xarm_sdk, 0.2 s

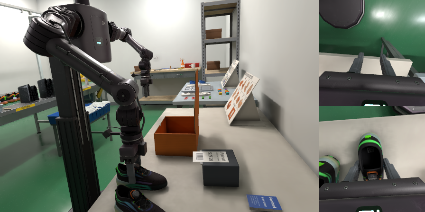R 425 -445 839, 0 0 -100, -2 100 0, 54. L 238 370 954, -1 0 -100, 0 100 0, 40. Base. Camera 674 -1042 1224, -24 94 -23, 97 23 -7
right.set_servo_cartesian([425.3, -444.9, 838.5, 179.9, -0.1, -178.6])
right.set_gripper_position(420)
left.set_servo_cartesian([238.3, 369.7, 954.2, 180.0, -0.3, 180.0])
left.set_gripper_position(310)
base.move(0.0, 0.0, 0.0)

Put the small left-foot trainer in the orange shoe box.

right.set_servo_cartesian([424.8, -445.3, 837.9, 179.9, -0.2, -178.6])
right.set_gripper_position(293)
left.set_servo_cartesian([238.6, 369.7, 954.1, 180.0, -0.3, 180.0])
